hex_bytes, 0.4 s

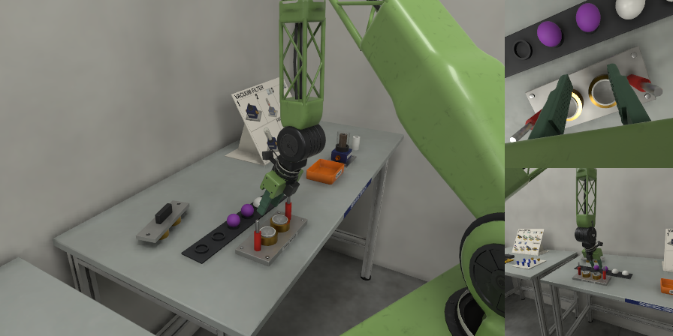R 40 539 926, -31 91 27, 65 0 76, 49. Camera 611, 0 41 91, 100 0 0

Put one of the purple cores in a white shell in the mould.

AE45E398986E807726883
